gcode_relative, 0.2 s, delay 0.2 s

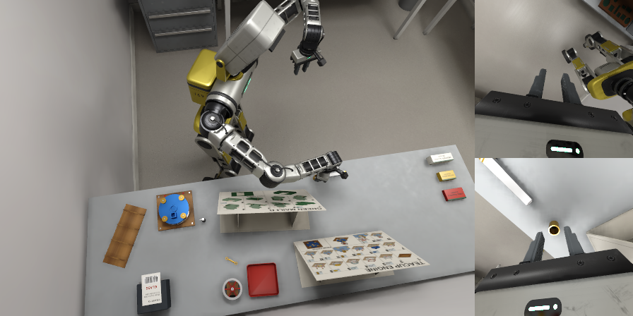R 544 -128 54, 0 0 -100, 6 -100 0, 40. L 290 201 328, 0 0 -100, -71 -70 0, 31. Base. Camera 311 -659 1329, -12 34 -93, 93 36 2

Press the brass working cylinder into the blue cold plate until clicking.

T1 G91 G1 X0.3 Y-0.2 Z-9.2 A0.1 B0.2 C0.2 S40.0
